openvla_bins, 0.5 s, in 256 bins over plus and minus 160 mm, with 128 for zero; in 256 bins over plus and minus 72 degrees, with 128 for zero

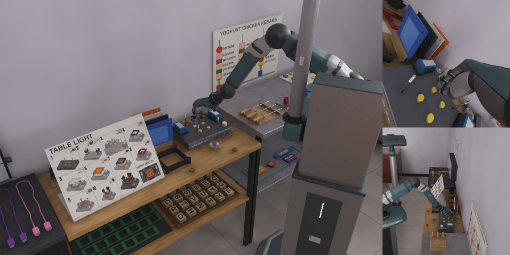R 36 -49 1785, -13 77 62, -85 -41 32, 0, tips 15 38 124, 24 54 126, 6 54 125. Base. Camera 1033, -3 -84 -54

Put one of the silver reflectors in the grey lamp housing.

129 148 140 130 126 132 0 128 128 128 128 128 128 128 128 128 128 128 128
